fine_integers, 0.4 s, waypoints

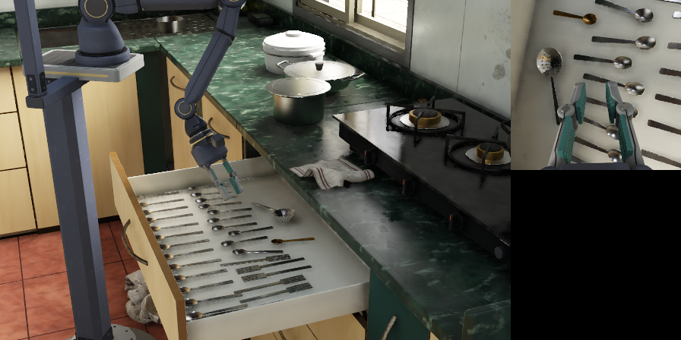R 450 -65 90, 54 -20 -82, -62 -75 -23, 25. Camera 942 -1548 837, -25 88 -41, 96 27 -2
44999,-6471,9029,-27629,11014,-9455,2480

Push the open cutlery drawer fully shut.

38319,-15258,13587,-27617,11933,-8950,0
